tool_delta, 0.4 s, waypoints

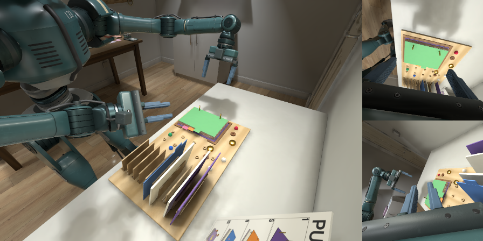R -48 278 386, 86 22 47, 19 70 -68, 22. L 144 330 692, -24 92 -30, 79 1 -61, 110. Base. Camera 522, -2 63 77, 100 2 0

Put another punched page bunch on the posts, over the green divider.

R540565438514469465500 L500500500 B500500500
